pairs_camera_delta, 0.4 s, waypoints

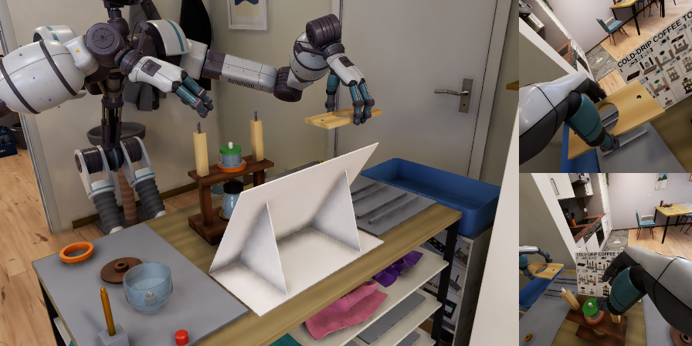R -151 -168 1025, 57 54 62, 59 26 -76, 39, tips 21 28 153, 30 88 155, 6 88 154. L 247 -170 1191, 4 92 38, -60 -28 75, 90, tips 21 -2 154, 34 -112 155, 9 -113 154. Base. Camera 588, -3 -93 -38

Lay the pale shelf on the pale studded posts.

R: position x=-59 y=+70 z=-17 rotation rx=+16.4 ry=+8.1 rz=-18.8 grip=+2 thumb thumb_x=+0 thumb_y=-2 thumb_z=+0 index index_x=+0 index_y=+1 index_z=+0 middle middle_x=+0 middle_y=+1 middle_z=+0 | L: position x=-115 y=-54 z=-62 rotation rx=-0.2 ry=+0.8 rz=+0.5 grip=-15 thumb thumb_x=+1 thumb_y=-29 thumb_z=+0 index index_x=-1 index_y=+14 index_z=+0 middle middle_x=+0 middle_y=+15 middle_z=-2 | base forward=+0 left=+0 turn_left=+0.0
